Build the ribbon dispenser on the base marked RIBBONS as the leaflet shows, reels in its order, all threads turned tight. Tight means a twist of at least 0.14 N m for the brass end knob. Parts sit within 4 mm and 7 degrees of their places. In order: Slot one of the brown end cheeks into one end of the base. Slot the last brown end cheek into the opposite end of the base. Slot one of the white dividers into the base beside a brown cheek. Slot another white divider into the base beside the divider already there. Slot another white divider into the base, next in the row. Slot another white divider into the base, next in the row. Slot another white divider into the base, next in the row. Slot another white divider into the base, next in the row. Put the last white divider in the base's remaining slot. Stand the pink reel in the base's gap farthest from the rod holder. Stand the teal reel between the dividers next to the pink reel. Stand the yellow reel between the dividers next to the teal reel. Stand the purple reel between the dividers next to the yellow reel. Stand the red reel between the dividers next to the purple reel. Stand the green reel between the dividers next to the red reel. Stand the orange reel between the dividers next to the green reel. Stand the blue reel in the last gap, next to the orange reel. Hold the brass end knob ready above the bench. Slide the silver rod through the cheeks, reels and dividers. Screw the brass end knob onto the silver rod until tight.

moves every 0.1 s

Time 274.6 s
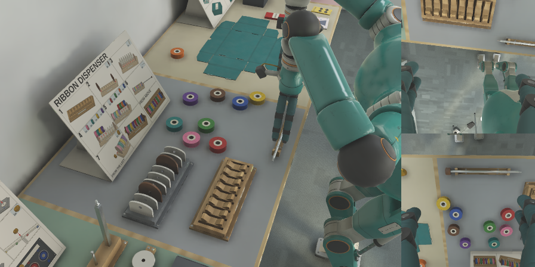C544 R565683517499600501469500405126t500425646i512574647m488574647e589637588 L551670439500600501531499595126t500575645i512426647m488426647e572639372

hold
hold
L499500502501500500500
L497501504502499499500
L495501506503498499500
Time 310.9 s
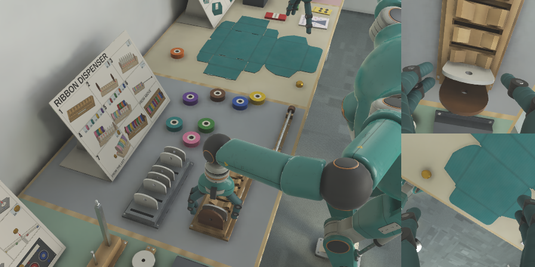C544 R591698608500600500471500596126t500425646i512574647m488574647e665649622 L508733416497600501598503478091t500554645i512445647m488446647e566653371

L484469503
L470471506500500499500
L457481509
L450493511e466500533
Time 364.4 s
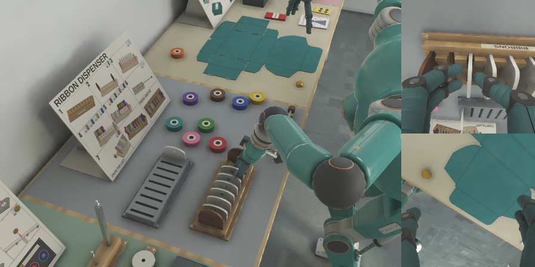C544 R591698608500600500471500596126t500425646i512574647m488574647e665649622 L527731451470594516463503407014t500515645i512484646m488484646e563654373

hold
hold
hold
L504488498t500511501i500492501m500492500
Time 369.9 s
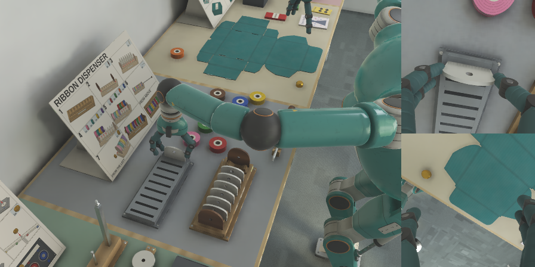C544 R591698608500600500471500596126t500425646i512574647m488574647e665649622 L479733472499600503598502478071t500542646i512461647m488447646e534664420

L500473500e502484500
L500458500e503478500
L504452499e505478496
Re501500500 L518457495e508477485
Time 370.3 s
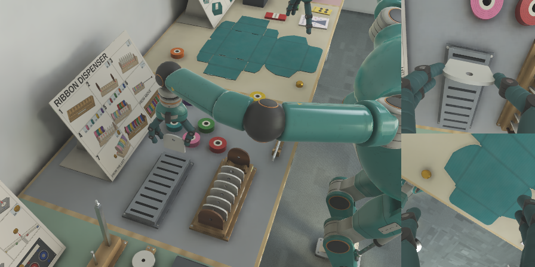C544 R591698608500600500471500596126t500425646i512574647m488574647e665649622 L480717472499600503597502478071t500542646i512461647m488447646e535656419

L532466490
L544483486499500499500
L551493485
L553499485
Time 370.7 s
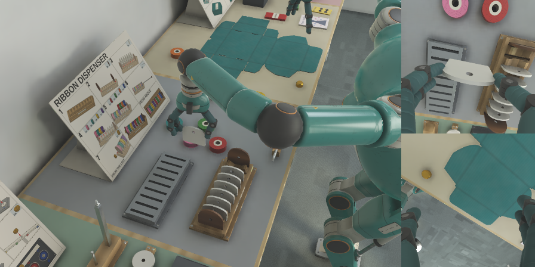C544 R591698608500600500471500596126t500425646i512574647m488574647e665649622 L497708466499600502597502478071t500542646i512461647m488447646e541649404

L553501485500500498500e519493466
L552504485e518494472
L549509487499500497500e516498475
L535523491499500496500e507505487
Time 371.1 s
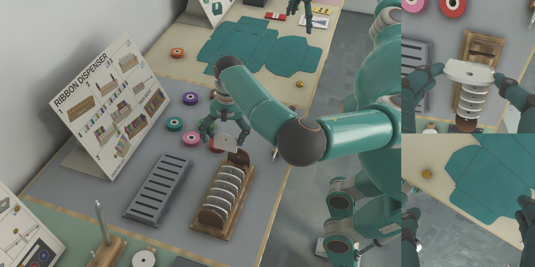C544 R591698608500600500471500596126t500425646i512574647m488574647e665649622 L519710460500600501597500478071t500542646i512461647m488447646e549647391

L519536495498500495500
L507536498498500496500
L501528500499500497500
L500516501
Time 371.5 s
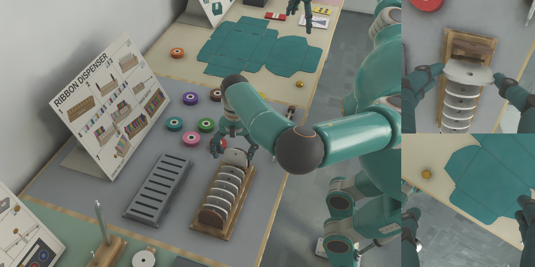C544 R591698608500600500471500596126t500425646i512574647m488574647e665649622 L524724459506600499597494478071t500542646i512461647m488447646e548652391

hold
hold
hold
L499504500
L500509500499499499500
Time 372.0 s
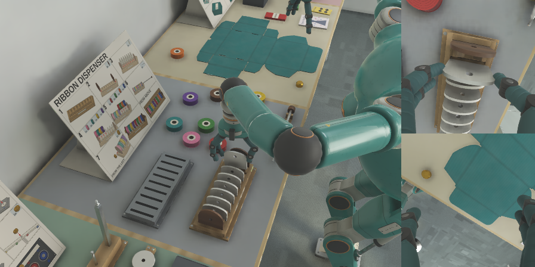C544 R591698608500600500471500596126t500425646i512574647m488574647e665649622 L524726459506600499597494478071t500542646i512461647m488447646e547652391

L500509500
L500507501500500500500
L500506501
L500505500
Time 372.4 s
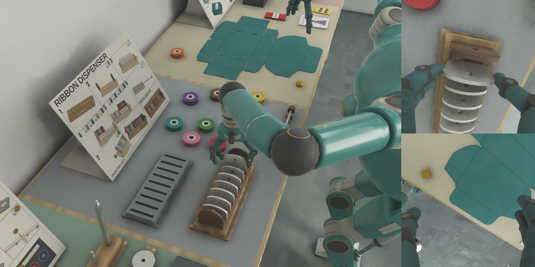C544 R591698608500600500471500596126t500425646i512574647m488574647e665649622 L524729459507600498597493478071t500542646i512461647m488447646e546654392

L499503500
L499502500
L500503500501500502500
L502504500502500504500
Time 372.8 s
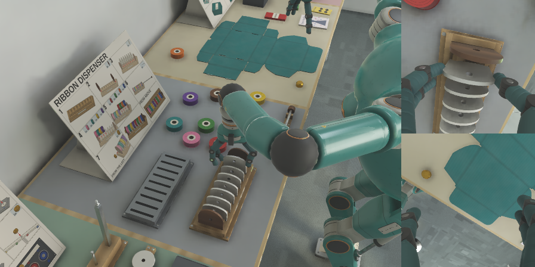C544 R591698608500600500471500596126t500425646i512574647m488574647e665649622 L524730459506600499597494478071t500542646i512462647m488447646e546654392

L503504499502500505500
L502504499502500505500
L502505499
L501506500
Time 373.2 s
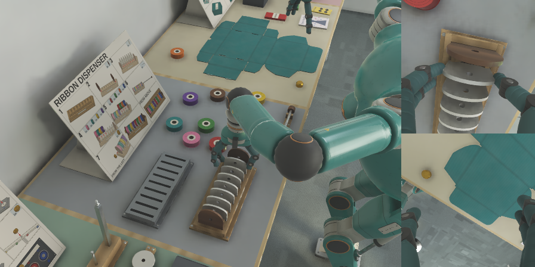C544 R591698608500600500471500596126t500425646i512574647m488574647e665649622 L524732459499600501598501478071t500542646i512462647m488447646e548655389

hold
hold
hold
Lt500517499i500482500m500499500
Lt500523497i500477498
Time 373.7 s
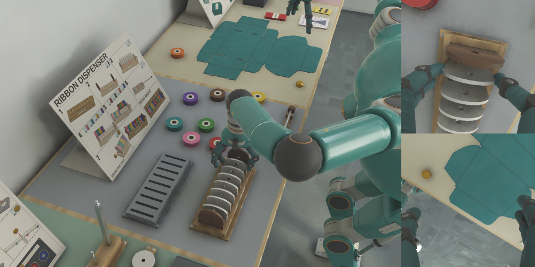C544 R591698608500600500471500596126t500425646i512574647m488574647e665649622 L524733459499600501598501478071t500543646i512462647m488447646e548655390

Lt500528495
Lt500509499i500487498
Lt500494501i500500501
Lt500488503i500505501
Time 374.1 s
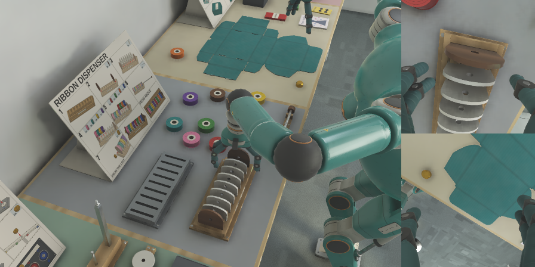C544 R591698608500600500471500596126t500425646i512574647m488574647e665649622 L524733459499600501598501478103t500563644i512440646m488446646e548655390

Lt500491502
Lt500495501i500504500
hold
hold
hold
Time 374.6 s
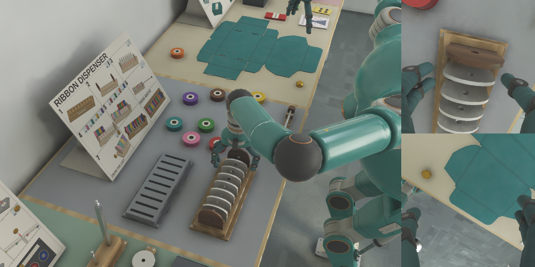C544 R591698608500600500471500596126t500425646i512574647m488574647e665649622 L524733459499600501598501478091t500554646i512445646m488446646e548655390

L500487500
L498472501501501500500e505488498
L491462508507503499500e507486496
L482461516515507497500
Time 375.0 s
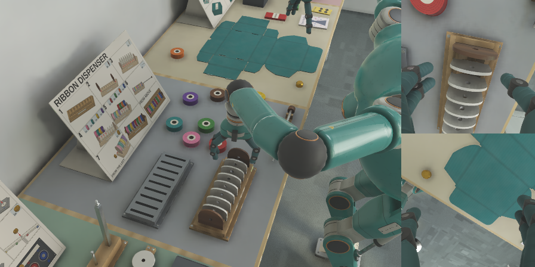C544 R591698608500600500471500596126t500425646i512574647m488574647e665649622 L523723460500600505597501476091t500554646i512445646m488446646e549651388

L472473526524511495500
L465489532530514494500
L461499535532515493500
L460502535532515491500
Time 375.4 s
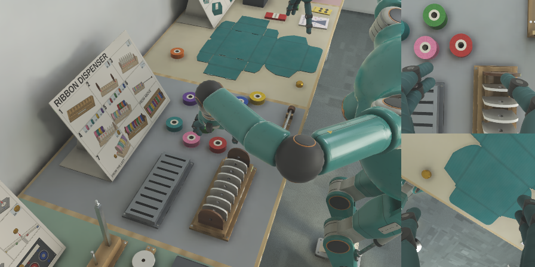C544 R591698608500600500471500596126t500425646i512574647m488574647e665649622 L510715474514589543591506459091t500554646i512445646m488446646e547656390

L464504532529513491500
L468505528525511491500
L473507525521510492500
L479512520516508494500
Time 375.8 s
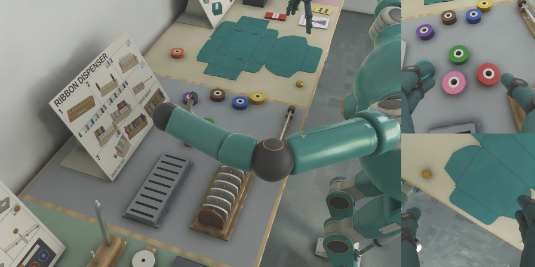C544 R591698608500600500471500596126t500425646i512574647m488574647e665649622 L496716487535564568584512446091t500554646i512445646m488446646e537672405

L484516515512506495500
L486517512510504496500e493530539
L488519511509504496500e496529546
L493523507505503497500e498524540
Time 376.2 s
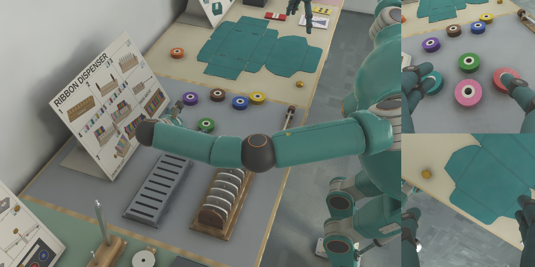C544 R591698608500600500471500596126t500425646i512574647m488574647e665649622 L491722492544551574580515442091t500554646i512445646m488446646e534685424

L497523504502501499500e500517529
L498515500e501509515
L499505500500500500500e501502507
L500501500
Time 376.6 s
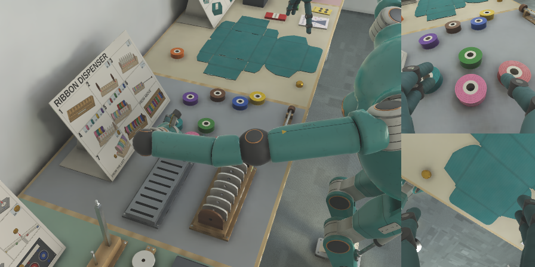C544 R591698608500600500471500596126t500425646i512574647m488574647e665649622 L489730494546547575580516441091t500554646i512445646m488446646e534690432

hold
hold
L501508502
L503516504500499500500
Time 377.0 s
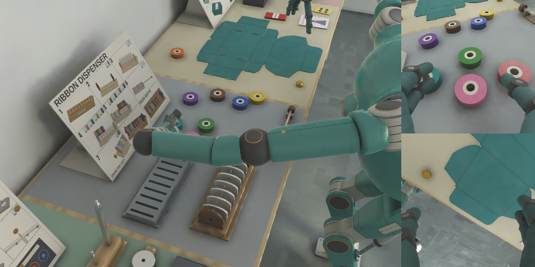C544 R591698608500600500471500596126t500425646i512574647m488574647e665649622 L490731494546547575579516441091t500554646i512445646m488446646e534690432

L503521505
L502520503
L502519503
L501515502e503504532
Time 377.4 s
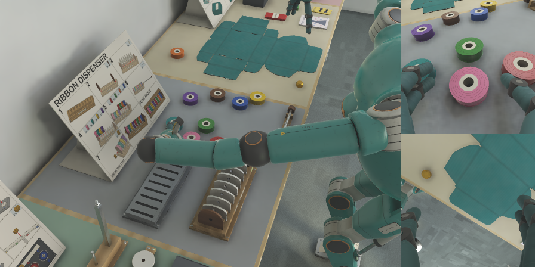C544 R591698608500600500471500596126t500425646i512574647m488574647e665649622 L491738496546547576580516442091t500554646i512445646m488446646e535695436

L500509501e503500529
hold
hold
hold
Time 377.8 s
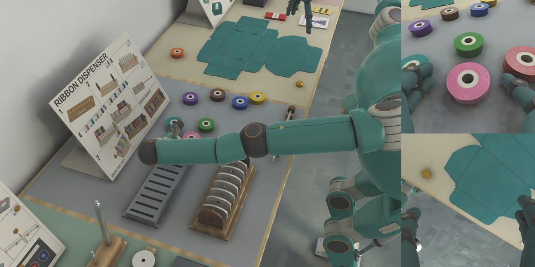C544 R591698608500600500471500596126t500425646i512574647m488574647e665649622 L491742496546547576580516442091t500554646i512445646m488446646e536695443

hold
Lt500493500m500509500
Lt500482500m500522500
Lt500483500
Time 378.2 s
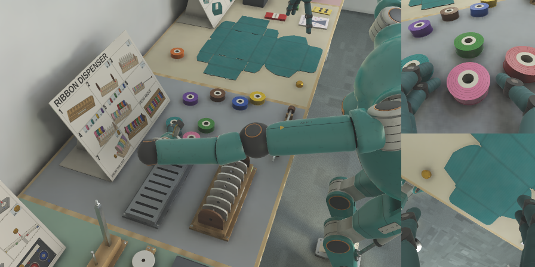C544 R591698608500600500471500596126t500425646i512574647m488574647e665649622 L491742496546547576580516442080t500547646i512445646m488454647e536695443

Lm500515500
Lm500506500
Lt500497499m500505500
Lt500493498m500506499
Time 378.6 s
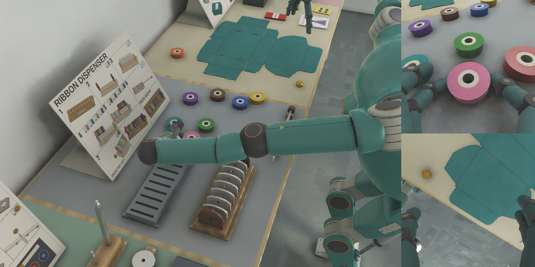C544 R591698608500600500471500596126t500425646i512574647m488574647e665649622 L491742496546547576580516442064t500537645i512445646m488467647e536695443

Lt500491497m500509499
Lt500490498m500511499
Lm500513498
Lt500491500m500516497
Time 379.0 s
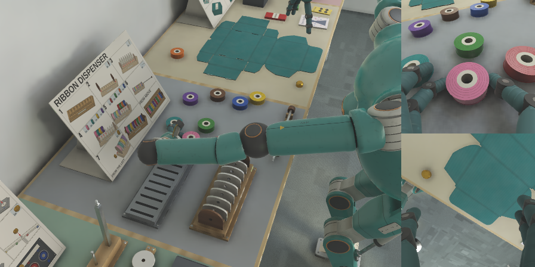C544 R591698608500600500471500596126t500425646i512574647m488574647e665649622 L491742496546547576580516442062t500535645i512445646m488466647e536695443

hold
L500499500
L500492500e497499478
L500483500e496496465
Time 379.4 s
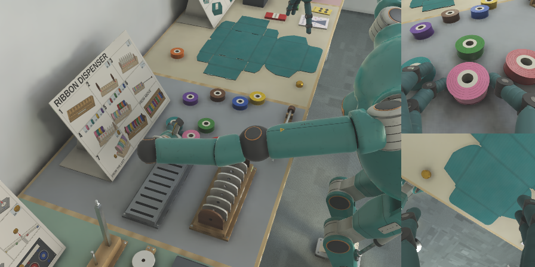C544 R591698608500600500471500596126t500425646i512574647m488574647e665649622 L491739496546547575580516442062t500535646i512446646m488467647e535695440

L501476498e496492466
L500463500
L500451498499500500500
L502448489494499503500
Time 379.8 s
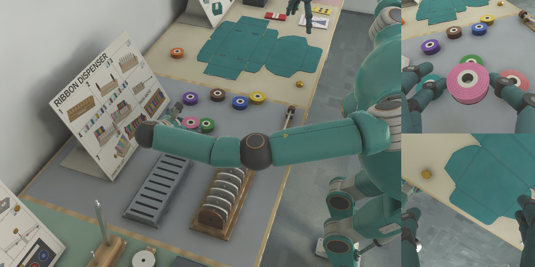C544 R591698608500600500471500596126t500425646i512574647m488574647e665649622 L491722495546549574580515442062t500535646i512445646m488467647e534689427

L506455476488498507500
L509470462482497510500
L512485452477497513500e514464448
L513494448474497514500e517464454
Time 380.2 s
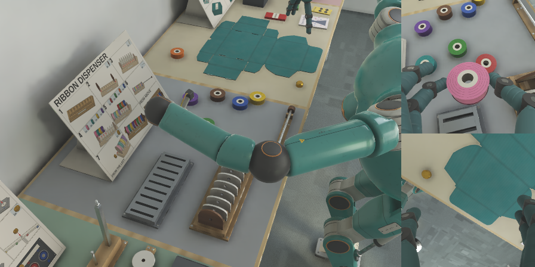C544 R591698608500600500471500596126t500425646i512574647m488574647e665649622 L495712477531575558580511442062t500535646i512446646m488467647e537674405

L514496448474497514500e519467461
L514498449473497514500
L513498449473497514500
L513499449473497513500
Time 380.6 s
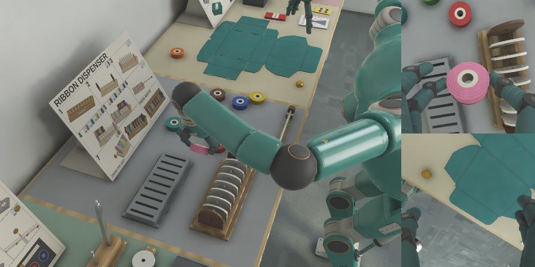C544 R591698608500600500471500596126t500425646i512574647m488574647e665649622 L500712454510597524582505443062t500535646i512446646m488467647e546662390

L513499448472497513500
L513499449472497513500
L513499450472497512500e515487486
L512501451473497512500e514489488
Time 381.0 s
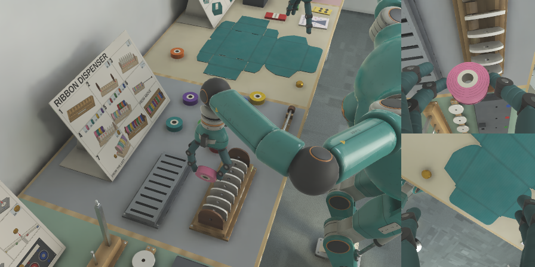C544 R591698608500600500471500596126t500425646i512574647m488574647e665649622 L505712431491598483585498447062t500535646i512446646m488467647e554655381

L511503454475497511500
L509507465481498508500
L506508478487498505500
L503506489493499502500
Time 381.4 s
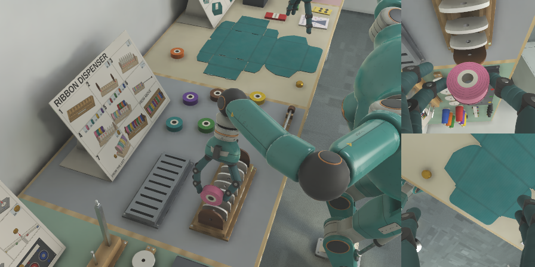C544 R591698608500600500471500596126t500425646i512574647m488574647e665649622 L508714417482589458587495451062t500535646i512446646m488467647e558655378

hold
hold
hold
L501501501499501500500
L502503502498501501500
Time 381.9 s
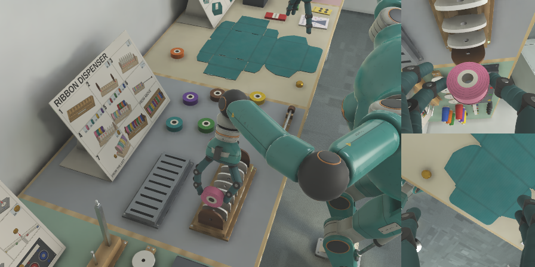C544 R591698608500600500471500596126t500425646i512574647m488574647e665649622 L509715417481588457586494450062t500535646i512446646m488467647e557655378

L501506502
L500508501
L500511500
L501515500
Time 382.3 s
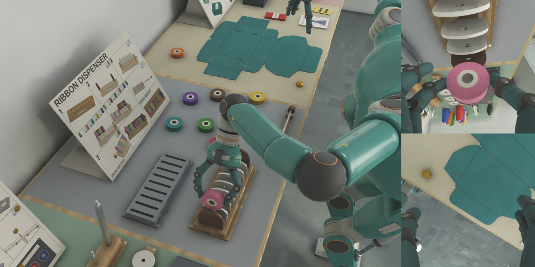C544 R591698608500600500471500596126t500425646i512574647m488574647e665649622 L509719417480588456586494450062t500535646i512446646m488467647e557656378

L501519500
L500522500
L500523500500501500500
L500523500
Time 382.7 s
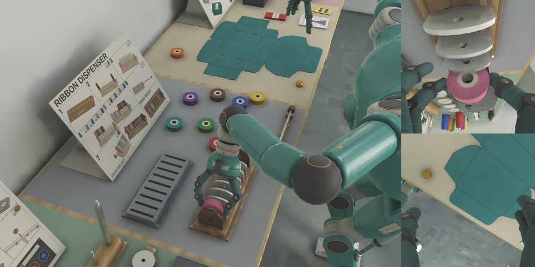C544 R591698608500600500471500596126t500425646i512574647m488574647e665649622 L509728417480588456586494449062t500535646i512446646m488467647e555659379

L500517500
L500511500
L500507500
L500505500
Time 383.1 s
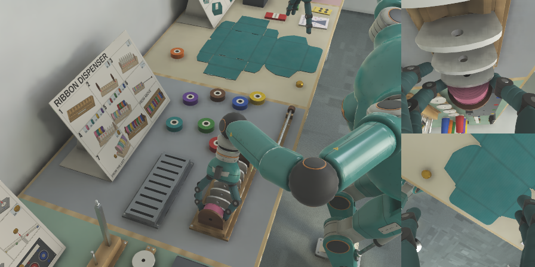C544 R591698608500600500471500596126t500425646i512574647m488574647e665649622 L509733417480588456586494449062t500535646i512446646m488467647e554661379

L500503501
hold
hold
Lt500510500m500490500
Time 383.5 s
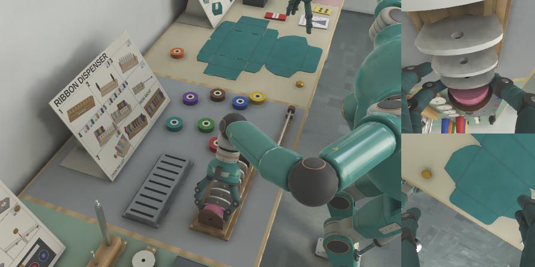C544 R591698608500600500471500596126t500425646i512574647m488574647e665649622 L509733417480588456586494449062t500535646i512446646m488467647e554661379

Lt500527498m500477500
Lt500529497
Lt500519498m500480498
Lt500500501m500496499
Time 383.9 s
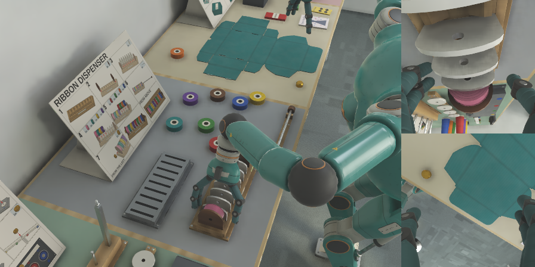C544 R591698608500600500471500596126t500425646i512574647m488574647e665649622 L509734417480588456586494449101t500563644i512446646m488443647e554662380

Lt500492501m500503499
Lt500491501m500506500
Lt500494500
hold
hold
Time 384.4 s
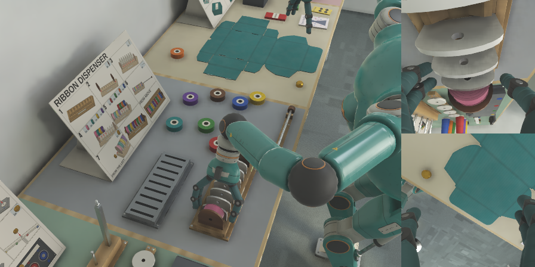C544 R591698608500600500471500596126t500425646i512574647m488574647e665649622 L509734417480588456586494449089t500553645i512446646m488448647e554662380

L500486500
L499472502501499500500
L496461510505498498500e502485502
L492459521510498496500e497485508
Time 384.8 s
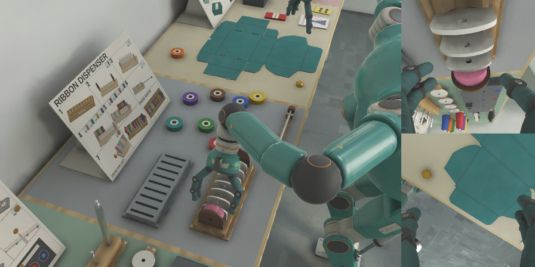C544 R591698608500600500471500596126t500425646i512574647m488574647e665649622 L509726418481589458586495450088t500552645i512446646m488449647e555658379

L486471535516496493500
L482488546521495491500
L481497551523495491500
L481499552524495492500
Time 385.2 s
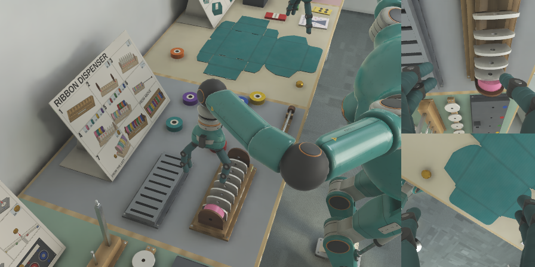C544 R591698608500600500471500596126t500425646i512574647m488574647e665649622 L502716438495599485589498455088t500552645i512446646m488449647e549657386

L481500552525494492500
L481501551525494493500
L481501551526494494500e488511517
L481501551526494495500
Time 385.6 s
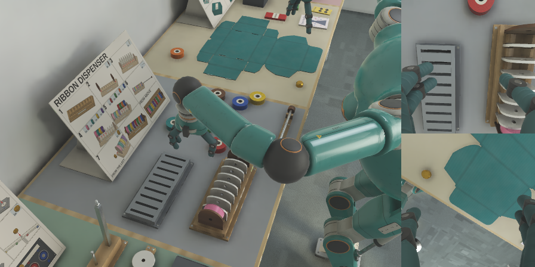C544 R591698608500600500471500596126t500425646i512574647m488574647e665649622 L494715462506597523593503463088t500552645i512446646m488449647e543662395

L481501551526494496500
L482503551526494496500
L482503552526494497500
L482503552526494498500
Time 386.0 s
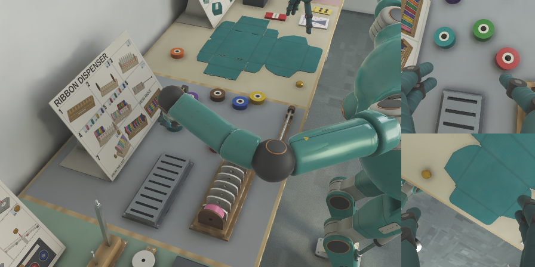C544 R591698608500600500471500596126t500425646i512574647m488574647e665649622 L486715485508581558596509474088t500552645i512446646m488449647e538672403

L482504552526494498500
L483508550525495499500e494532523
L486519544522495500500
L489529534517496500500
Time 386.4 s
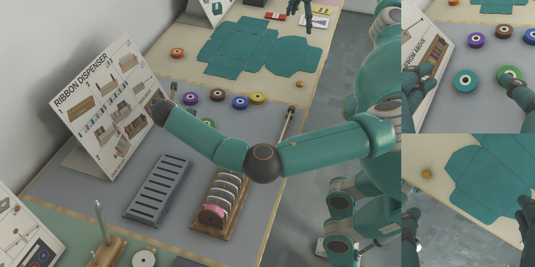C544 R591698608500600500470500596126t500425646i512574647m488574647e665649622 L479717505505558581598514484088t500552645i512446646m488449647e536686413

L493532520510498500500
L497528508504499500500
L500516502
hold
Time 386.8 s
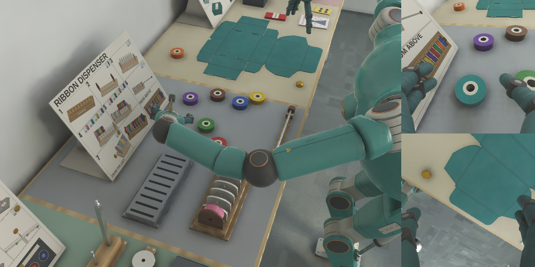C544 R591698608500600500471500596126t500425646i512574647m488574647e665649622 L476729512503547588598515489088t500552645i512446646m488449647e536695419

L501501500
hold
L500502500
L500508503501500500500
